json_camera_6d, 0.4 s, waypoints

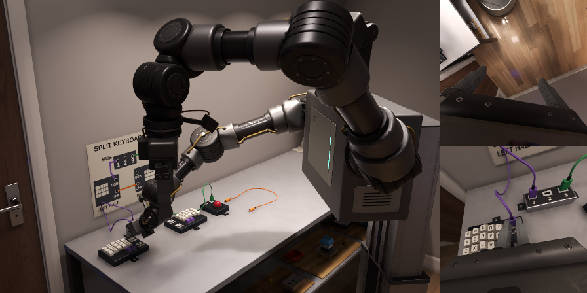R -321 316 1522, -56 45 69, 68 -22 70, 12. L -99 92 769, 0 95 30, 8 30 -95, 110. Base. Camera 816, 0 -95 -30
{"right": {"position": [-0.321, 0.316, 1.522], "rotation": [-0.468, -0.864, 0.186, 0.682, -0.219, 0.698], "gripper": 0.012}, "left": {"position": [-0.099, 0.092, 0.769], "rotation": [0.997, -0.027, 0.070, 0.075, 0.303, -0.950], "gripper": 0.110}, "base": [0.000, 0.000, 0.000]}

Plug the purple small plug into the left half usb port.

{"right": {"position": [-0.320, 0.331, 1.527], "rotation": [-0.466, -0.867, 0.177, 0.682, -0.225, 0.696], "gripper": 0.000}, "left": {"position": [-0.099, 0.092, 0.769], "rotation": [0.997, -0.027, 0.070, 0.075, 0.303, -0.950], "gripper": 0.110}, "base": [0.000, 0.000, 0.000]}
